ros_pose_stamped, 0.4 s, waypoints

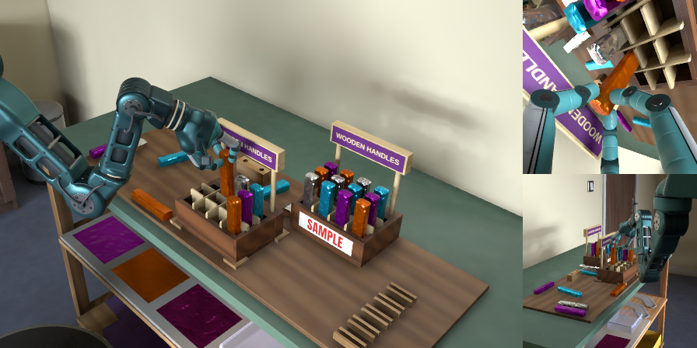R 433 -343 193, 56 -1 -83, -40 87 -28, 20, tips 0 -23 152, 8 4 150, -20 11 152. Base. Camera -261 -1127 834, 61 58 -55, 70 -71 2
pose: {position: {x: 0.4325, y: -0.3432, z: 0.1927}, orientation: {x: -0.243, y: 0.924, z: -0.079, w: 0.284}}
gripper: {position: 0.0200}
thumb: {thumb_x: 0.0000, thumb_y: -0.0229, thumb_z: 0.1517}
index: {index_x: 0.0077, index_y: 0.0045, index_z: 0.1501}
middle: {middle_x: -0.0199, middle_y: 0.0115, middle_z: 0.1517}
base: {forward: 0.0000, left: 0.0000, turn_left: 0.000}

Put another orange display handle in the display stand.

pose: {position: {x: 0.4334, y: -0.3435, z: 0.1888}, orientation: {x: -0.243, y: 0.924, z: -0.079, w: 0.284}}
gripper: {position: 0.0045}
thumb: {thumb_x: -0.0010, thumb_y: -0.0090, thumb_z: 0.1458}
index: {index_x: 0.0060, index_y: 0.0038, index_z: 0.1494}
middle: {middle_x: -0.0055, middle_y: -0.0040, middle_z: 0.1422}
base: {forward: 0.0001, left: 0.0000, turn_left: 0.001}
